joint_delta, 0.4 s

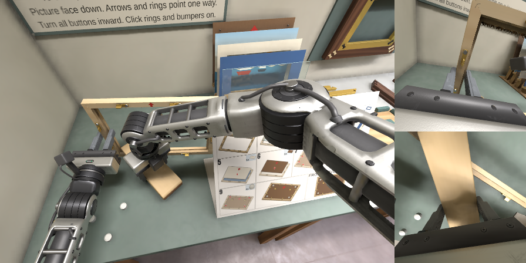R joints 77 -17 -111 66 -101 66 39, 371 164 38, 8 6 -99, 77 -64 3, 71. L joints -26 4 9 115 -3 1 11, 427 305 123, 99 11 1, 11 -99 0, 21. Torso joints 485. Base. Head 5 50. Camera 116 7 533, 64 6 -76, 9 -100 0

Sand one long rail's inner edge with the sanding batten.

R483457511400522508440490 L500503498498502500502479
